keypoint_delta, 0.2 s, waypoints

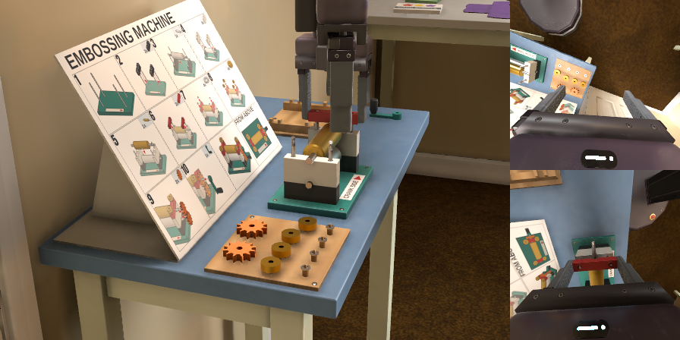R 115 377 1118, 1 100 -5, 94 -3 -35, 79. L 82 242 755, 0 100 0, -6 0 -100, 110. Base. Camera 484, -1 39 92, 100 2 0

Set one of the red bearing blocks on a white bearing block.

R500502501505499500495499503 L500500500500500500500500500 B500500500
